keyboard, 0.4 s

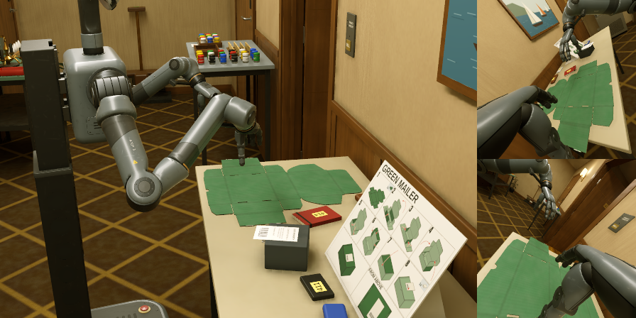R 11 630 1697, 4 98 20, 20 -20 96, 96, tips 17 -13 122, 29 106 123, 6 107 125, -18 107 121. L -108 625 2064, 16 98 -13, -74 21 64, 96, tips 17 13 122, 29 -106 123, 6 -107 125, -18 -107 121. Base. Camera 1605, -1 36 93, 100 2 0

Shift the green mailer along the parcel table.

B -1 0 -8.6
